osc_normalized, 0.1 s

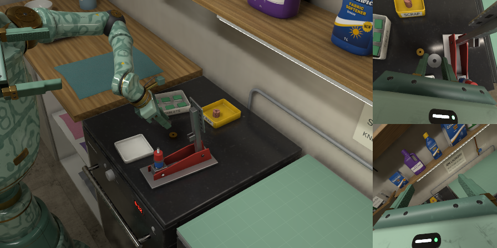R 427 -109 608, 73 68 -8, 62 -70 -37, 110. L 454 348 126, 48 33 -81, 55 -83 -1, 33. Base. Camera 878 -618 973, -26 73 -63, 94 35 1

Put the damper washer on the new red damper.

[0.000, 0.000, 0.000, 0.000, 0.000, 0.000, -1.00, 0.000, -0.128, 0.044, 0.002, -0.002, -0.051, 0.58, 0.000, 0.000, 0.000]
